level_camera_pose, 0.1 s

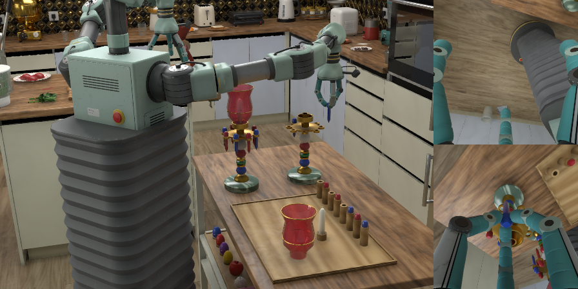R 379 582 1976, 0 100 0, -85 0 -53, 13, tips 0 -14 146, 13 8 146, -13 7 146. L -201 434 2174, 0 100 0, 83 0 -55, 142, tips 0 82 147, 71 -41 147, -71 -41 147. Base. Camera 883, -1 34 94, 100 4 0
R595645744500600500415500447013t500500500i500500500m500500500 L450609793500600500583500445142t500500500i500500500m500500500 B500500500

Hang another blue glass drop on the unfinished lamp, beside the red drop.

R589644757500600500419500442000t500509495i488493493m512494493 L450609794500600500583500445142
